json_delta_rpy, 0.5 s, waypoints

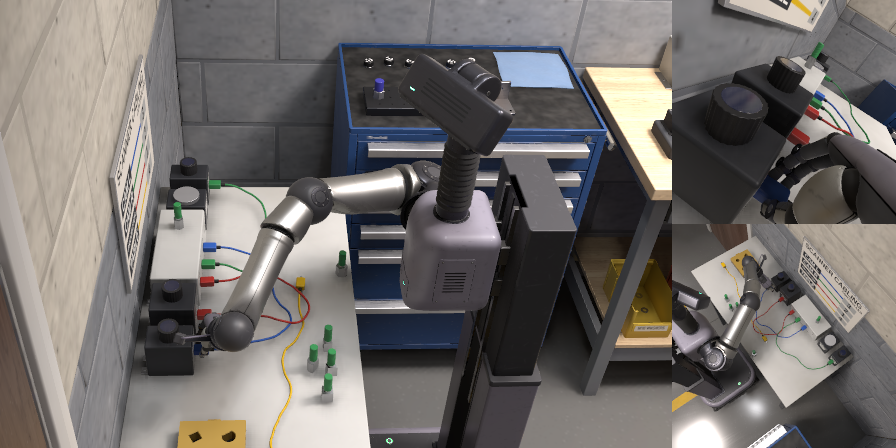R 525 91 52, 34 -4 -94, -2 -100 4, 14, tips 10 27 103, 20 54 105, 4 54 105, -9 36 47. Base. Camera 394 1214 1311, -8 -76 -64, -100 6 5

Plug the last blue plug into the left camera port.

{"arm": {"position": {"x": 2.4, "y": 0.0, "z": -0.4}, "rotation": {"roll": 0.1, "pitch": -0.2, "yaw": 0.2}, "grip": 0.37, "thumb": {"thumb_x": 1.2, "thumb_y": -11.6, "thumb_z": 0.4}, "index": {"index_x": 0.1, "index_y": 10.0, "index_z": 0.2}, "middle": {"middle_x": -0.1, "middle_y": 9.7, "middle_z": 0.3}, "ring": {"ring_x": 0.0, "ring_y": -1.0, "ring_z": 2.0}}, "base": {"forward": -0.1, "left": -0.1, "turn_left": 0.0}}
